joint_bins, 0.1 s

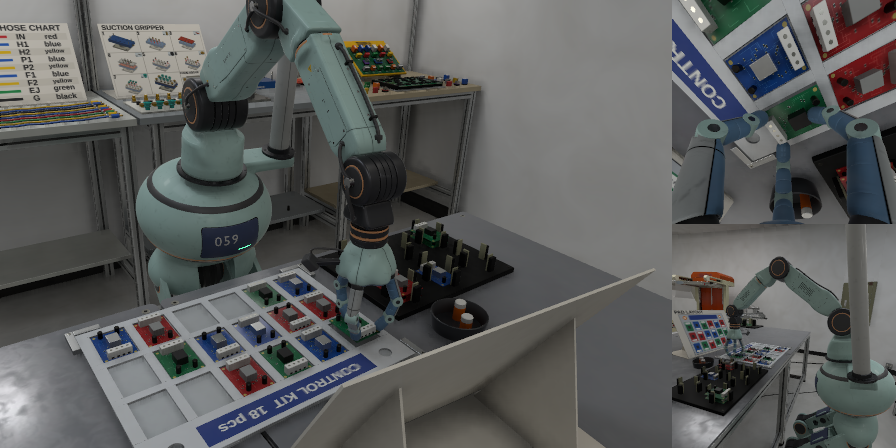R joints 0 38 87 0 45 -124, 540 2 22, 1 0 -100, -55 83 0, 48, tips 0 -29 147, 33 20 146, -25 13 147. Torso joints 187. Base. Camera 1119 -484 528, -74 54 -40, 57 82 5

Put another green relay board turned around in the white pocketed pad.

128 129 128 128 127 128 60 128 128 128 128 128 128 128 128 128 128 128 128 128
